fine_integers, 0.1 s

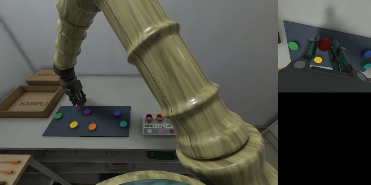R 751 76 91, 1 0 -100, -51 -86 0, 38. Base. Head -24 42. Camera 125 -34 638, 67 -31 -67, -41 -91 0
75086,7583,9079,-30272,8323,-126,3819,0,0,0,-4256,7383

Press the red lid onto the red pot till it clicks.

71965,3058,9456,-30300,8339,-29,2883,13,3,3,-4226,7383
